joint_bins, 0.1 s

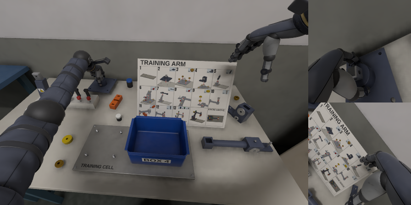R joints 107 63 -70 110 92 -88 28, 493 -259 330, 0 0 -100, 94 34 0, 96, tips 15 -12 123, 21 106 124, 4 106 125, -13 107 122, -28 104 102. L joints 72 22 -36 34 35 -62 11, 786 353 59, -1 0 -100, -98 -17 1, 50, tips 15 -15 124, 24 -79 125, 6 -79 125, -10 -41 58, -21 -39 52. Torso joints 570. Base. Head 2 44. Camera 135 4 524, 71 3 -70, 4 -100 0

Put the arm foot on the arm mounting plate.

128 128 128 128 128 128 128 255 128 128 128 128 128 128 128 128 128 128 128 128 128 128 128 128 133 132 144 138 115 112 92 128 128 128 128 128 128 128 128 128 128 128 128 128 128 128 128 128 128 128 128 128
